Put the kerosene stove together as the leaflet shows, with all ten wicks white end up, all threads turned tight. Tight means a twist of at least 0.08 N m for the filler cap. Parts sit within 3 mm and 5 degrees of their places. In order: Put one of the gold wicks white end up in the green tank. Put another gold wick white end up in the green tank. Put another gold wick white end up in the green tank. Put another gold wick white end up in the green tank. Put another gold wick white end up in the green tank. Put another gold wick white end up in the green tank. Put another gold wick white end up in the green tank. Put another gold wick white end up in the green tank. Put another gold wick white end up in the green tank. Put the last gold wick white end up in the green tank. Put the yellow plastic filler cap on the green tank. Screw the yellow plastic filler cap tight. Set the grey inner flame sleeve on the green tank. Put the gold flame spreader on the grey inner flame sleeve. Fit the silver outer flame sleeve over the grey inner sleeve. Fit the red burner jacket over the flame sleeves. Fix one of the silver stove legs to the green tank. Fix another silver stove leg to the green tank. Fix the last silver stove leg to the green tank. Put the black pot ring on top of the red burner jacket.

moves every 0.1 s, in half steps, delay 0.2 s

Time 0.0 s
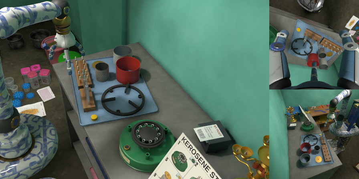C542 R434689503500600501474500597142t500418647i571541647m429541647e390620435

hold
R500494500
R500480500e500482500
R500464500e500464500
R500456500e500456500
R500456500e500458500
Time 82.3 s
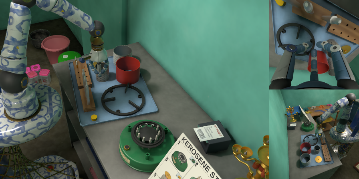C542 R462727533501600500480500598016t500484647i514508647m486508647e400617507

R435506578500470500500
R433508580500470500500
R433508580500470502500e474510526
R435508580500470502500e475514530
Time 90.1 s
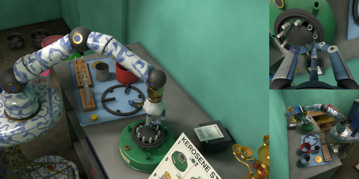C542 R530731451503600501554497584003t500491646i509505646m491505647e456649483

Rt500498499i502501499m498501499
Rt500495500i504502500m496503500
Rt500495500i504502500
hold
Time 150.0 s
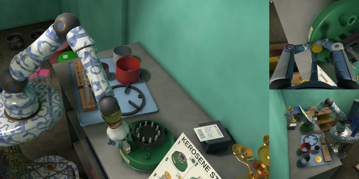C542 R499744429524597498597476495031t500478646i522509647m478513647e445633480

Ri498505500m504498499
hold
hold
R500500500500498500500t500494500i502504499m499501499
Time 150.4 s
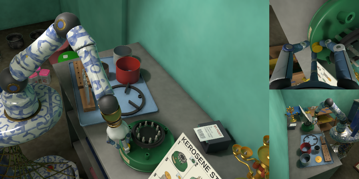C542 R499744429524597498597476493033t500477647i522514648m478513647e445634481

R500500500500496500500i503504499m498501499
R502500498500486502500i503503499m498501499
R504500498501470506500i503502499m498501499
R506498495499458508500m498501500
R505498493499450508500t500501500i501498500m499500501
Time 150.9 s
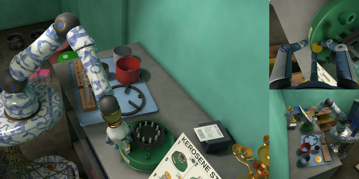C542 R499744429523597500597477501041t500471647i525517647m477513646e445634479

R506498495499446510500t500502500i500497500m501499500
R506498497497446512500t500506498i493494498m507496498
R508498499495450512500t500501500i500499500m501500500e516518501
R508498499493454513500
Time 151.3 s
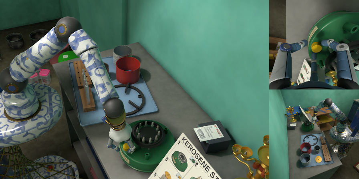C542 R500744428514599506591485538041t500473647i526516646m476513646e448636474

R506498501495468509500t500503501i498498501
Ri497498501
Rt500505500
R500500500500500500500t500505500i496498500
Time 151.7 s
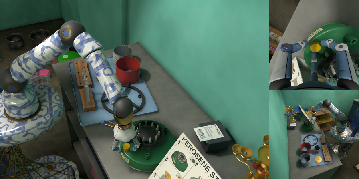C542 R501744428505600505577493563036t500476647i524514646m477513646e450639475

R500500500t500505500i495497500
Rt500505500
Rt500505500i500500499
Rt500503498i494496497m505497498
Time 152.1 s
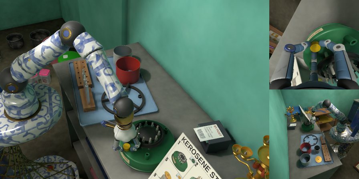C542 R501744428505600505577493563029t500482647i520512648m477514646e450639475

Rt500509495i485491493m513492495
Rt500511494i482489491m515491493
Rt500509496i485492493m511494496
Rt500511495i483491492m513495495
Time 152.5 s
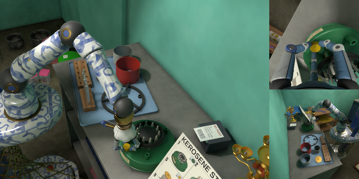C542 R501744428505600505577493563024t500484646i519511646m480511645e450639475

Rt500512494i482490491m514494494
Rt500513493i480489489m516493492
Rt500515492i477487487m519491490
R500498500500506500500
R500496500500514500500
R500496500500518500500
R500496500500520500500t500510496i483492492m512495495
R500496500500520500500
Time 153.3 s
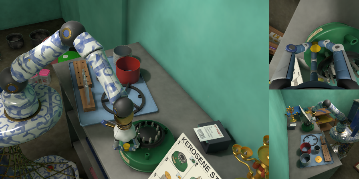C542 R501744428505600504582493557024t500484646i520510646m481511645e450639476

R500496500500520500500t500510495m511493495
R500498500498520500500t500512494i479493490m512491494
R500498500498520500500t500514493i476493488m514489492
R500496502500518498500t500515492i473492486m516487491
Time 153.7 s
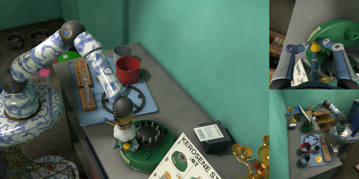C542 R501744428506600503589493545024t500484646i521508647m482513645e450639477

R500496500500512498500i473493486m515487491
R500496500500508500500
R500496500500508500500t501515492i474494487
R500496500500508500500
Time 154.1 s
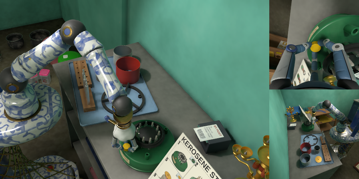C542 R501744428507600502593493535024t500485646i521508647m482512645e450639478

R500496500500508500500
R500500500500498500500
Rt501515492i473494487m515487491
hold
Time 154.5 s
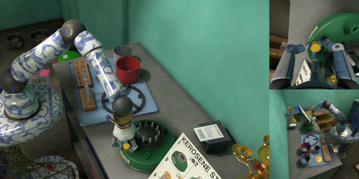C542 R501744428506600502595493531024t500485646i521508647m482512645e450639479

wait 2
Rt500507496i486496494m508494496
Rt500499500i500499500m501500500
Ri501500500m499500500
Rt500499500i501501500m499501500
Rt500499500i501502500m498501500
Rt500498500i501502500m498501500
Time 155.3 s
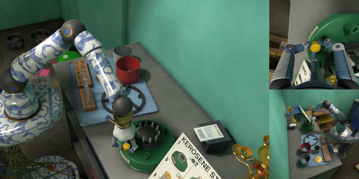C542 R501744428507600502594493533029t500482646i523510647m479513645e450639478

Rt500490500i504504500m494503501
Rt500491500i502504499
Ri501502500m497501501
Ri499501500m500499500
Rm502499500
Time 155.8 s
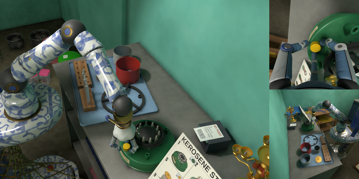C542 R501744428507600502594493532040t500473646i525514647m475515646e450639479

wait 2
R500480500
R500460500
R498442500
R498436502500498500500t500496500i503502500m497501500
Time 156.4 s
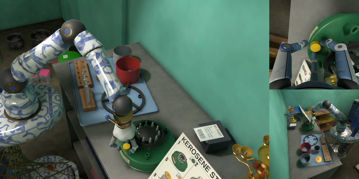C542 R501741428507600502594493532039t500473646i524514647m476514646e448637479

R493442515500494500500t500491500i507505500m492504500
R485458534500488500500t500486500i512507500m488507500e468472523
R471474559500480502500t500484500i515508500m485508500
R459484580498472502500t500483500i516509500m484509500
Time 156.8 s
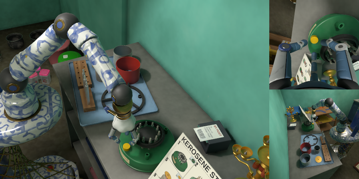C542 R500729430507600502593493535050t500466646i528517647m472516646e442631482

R454492589498468502500t500487500m488507500
R452500593500466502500t500493500
R452504595500466502500e438470528
R452504595498466502500e440474526
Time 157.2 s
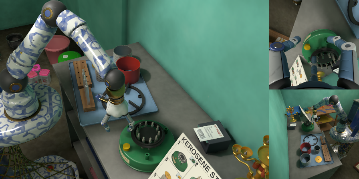C542 R491726448506600502584494554088t500447646i545526647m455526647e428622488

R455504597498466502500e441476517
R457502596500468502500e445478513
R461502596500468502500
R463504598498466502500
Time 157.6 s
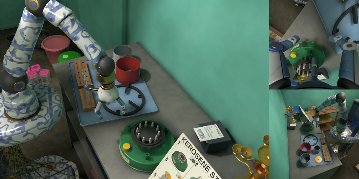C542 R481727469505600502567495574091t500446646i546526647m453527647e415616493

R467504601498466502500
R471504603500466502500
R477504603500464502500
R479504602500466502500e485506530
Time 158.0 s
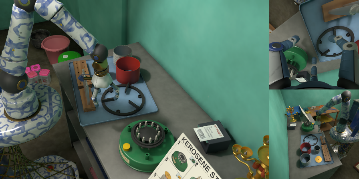C542 R472728491504600501546497589091t500446646i546526647m453527647e406614495

R483504604500466502500
R488502606500466502500
R489502603500466502500
R492504605500466502500
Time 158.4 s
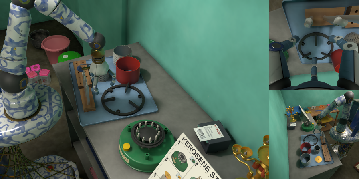C542 R468729513502600501521499598091t500446646i546526647m453527647e404616502

R494504605500466500500e500524548
R496504605500466500500e501528550
R496506605500466502500
R497508603500468502500
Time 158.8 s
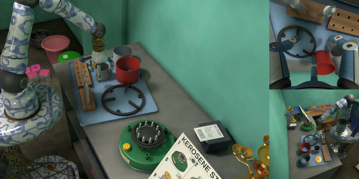C542 R466729537501600500495500600091t500446646i546527647m453527647e404621512

R498512591502472500500
R497516573502478500500
R500520542502486500500
R501522516
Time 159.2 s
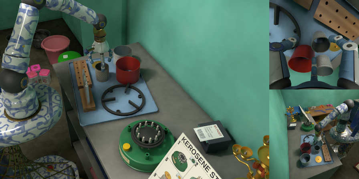C542 R465732558500600499473500596091t500446646i546527647m453527647e406628521

R500514504
R500504500
R500500500500500500500
hold
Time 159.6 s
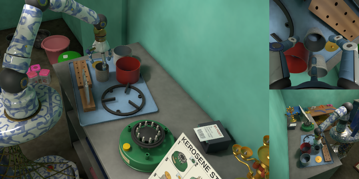C542 R465735562500600500469500595091t500446646i546527647m453527647e407630523

hold
R500516500t500502500i499499500m502499500
R500532502t500505500i494497500m506496500e501514516
R500538502t500502500i498499500m502499500
R500532500t500503500i496498500m504498500
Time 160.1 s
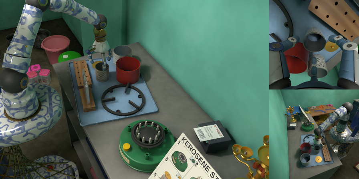C542 R465738562500600500469500595089t500447646i546526647m454527647e408632525

R500518498t500500501i501500500m499500500
Rt500500501
Rt500499500
Rt500503500i497499500m503499500
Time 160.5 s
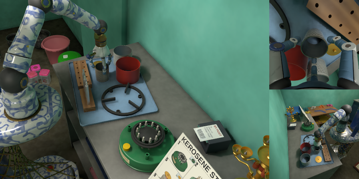C542 R465743562500600500469500595083t500450647i543525647m457525647e409634527

Rt500505500i496498500m505498500
Rt500505500i496498500
Rt500505500i496498500m504497500
R500500500t500505500i496498500m504497500
Rt500502500i495497500m500499500
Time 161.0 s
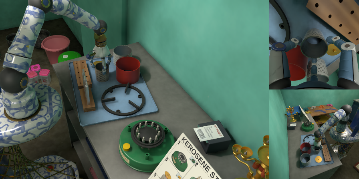C542 R465743562500600500469500595075t500455647i540523647m461523647e409634527

Rt500503499i496498499m504498499
Rt500508498i491495498m510495498
Rt500512497i486492496m516491496
Rt500512498i486491497
R500496500m515492497
R500480500
R502464498i486492497m514492497
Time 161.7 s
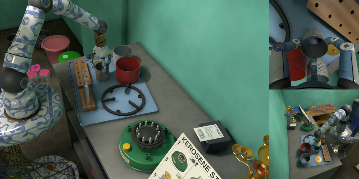C542 R465743562500600500469500595071t500457647i538522647m462522646e409634527

R507454483500502500500
R515450468500508500500
R527452441500514500500
R539458420500520500500e503474464
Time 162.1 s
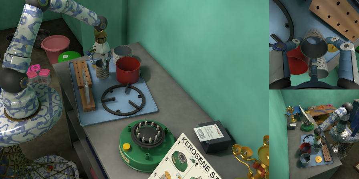C542 R467734559500600500471500596071t500457647i538522647m463522646e408629522

R544466410500522500500
R544472406500524500500
R545474403500524500500
R547474403498524500500
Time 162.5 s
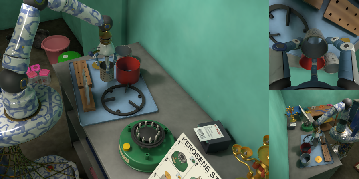C542 R476726540500600501487499599071t500457647i538522647m463522646e410624513

R548474405498524500500e518494476
R546476405498524500500e520498478
R546476405500524500500e524498476
R545474403500522500500e526500476
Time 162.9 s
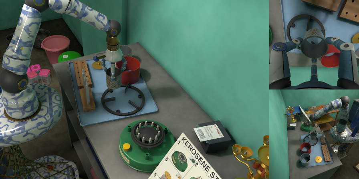C542 R486721519500600500505500600071t500457647i538522647m463522646e414622507

R545474403498522500500
R546476405498524500500
R546476405500524498500
R546476405500524498500
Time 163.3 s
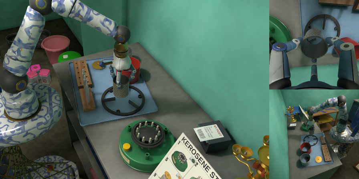C542 R496715498500600500523500597071t500457647i538522647m463522646e421622501

R546474405498524500500e544518480
R546476405498524500500e548522479
R546476405500524498500e548522472
R545474403500524498500e551526465
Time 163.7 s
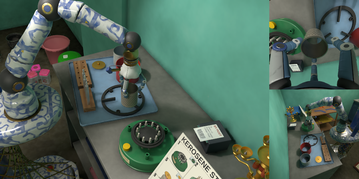C542 R506710477500600500540500592071t500457647i538522647m463522646e430626496

R545474403500522500500
R548478405500522500500
R546480407498524498500
R542484414498522498500
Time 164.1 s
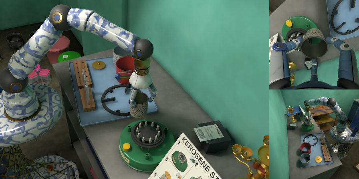C542 R518704454500600500557500582071t500457647i538522647m463522646e442632486

R532496433500516498500
R522510454500512498500
R510518477
R503522494
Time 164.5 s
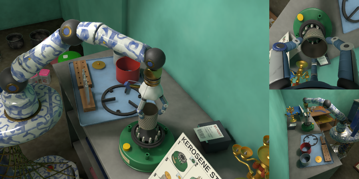C542 R524704441500600500566500575071t500457647i538522647m463522646e451640476

R500514500500500500500
R500506500
R500502500
hold
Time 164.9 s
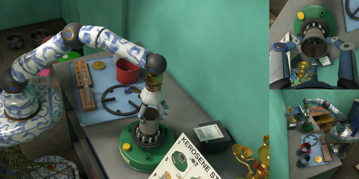C542 R525707440500600500567500575071t500457647i538522647m463522646e452641476

hold
hold
R500510500
R500522500500500502500e507510507
R500528500e509512507
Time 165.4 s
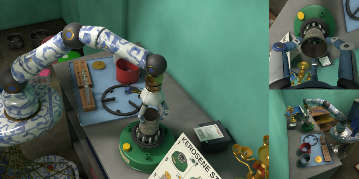C542 R525708440500600500567500575071t500457647i538522647m463522646e452641476

R500526500e505508506
R498516500
hold
hold
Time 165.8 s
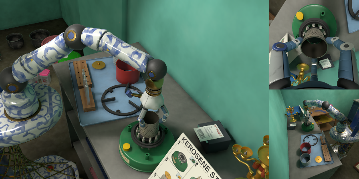C542 R525713440499600500567501575071t500457647i538522647m463522646e453643477

hold
R500502498
R500508500
R500510500
R500508500
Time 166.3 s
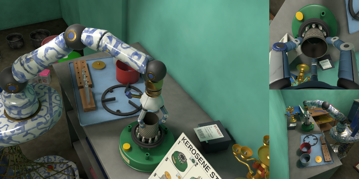C542 R524714440499600500567501575071t500457647i538522647m463522646e453643477

R498508500
R498508500t500508498i489494497m511494498
R500506500t500503500i496498500m504498500
Rt500499500i501500500m499500500
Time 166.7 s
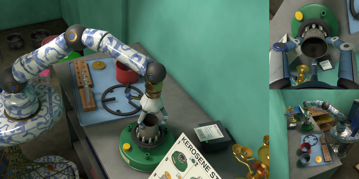C542 R524716440499600500567501575071t500457647i538522647m463522646e453644478

Rt500499500i501501500m499501500
Rt500498500i501501500m498501500
Rt500498500i502501500m498501500
Rt500494500i505503500m495503500
Rt500492500i507504500m493504500
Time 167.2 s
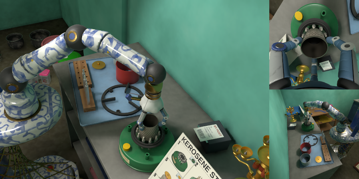C542 R524717440499600500567501575076t500454647i540523647m460523646e454644478

hold
hold
hold
hold
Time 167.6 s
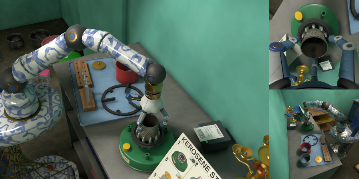C542 R524717440499600500567501575091t500446647i546527647m454527646e454644478

R500482500
R500462500
R496452502
R495454511502498500500t500503500i498499500m503498500
R485466534502492500500t500508500i493496500m508495500
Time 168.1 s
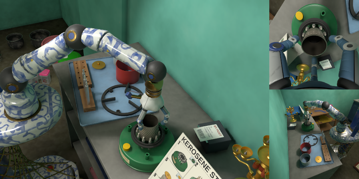C542 R524712440499600500567501575091t500446647i547527647m454527646e452642477

R475482557500486500500t500512500i490494500m511494500
R465498580500482500500t500512500i490494500m511494500e459466556
R460510592500478500500t500512500i490494500m510494500
R458518594500478500500t500512500i489494500m510494500
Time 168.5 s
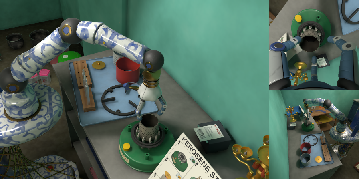C542 R520706449500600500561500579073t500456647i539523647m462522646e445635484

R456522594500478502500t500512500i489494500m510494500
R458522594500478502500t500513500i489494500m510494500
R458522594500478502500t500506500i489494500m510494500e455480540
R458522594500478500500t500506500i495497500m504498500e457484538
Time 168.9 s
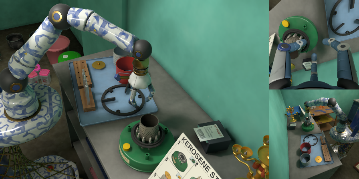C542 R511710470500600500547500588045t500471647i527516647m473515646e434628494

R458522594500478500500i496497500m504498500e459486532
R458522594500478502500t500505498i496498498m504498498e462488528
R460522594500478502500t500501500i498499500m502499500e466490525
R460522594500478500500e468494525
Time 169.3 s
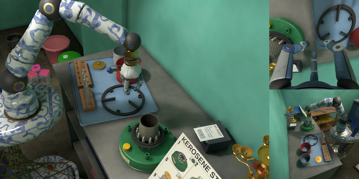C542 R502715491500600500531500595028t500478647i520511647m480512646e425625501

R458522594502478500500e468496527
R458522594502478500500
R458522594500478500500
R458522594500478500500
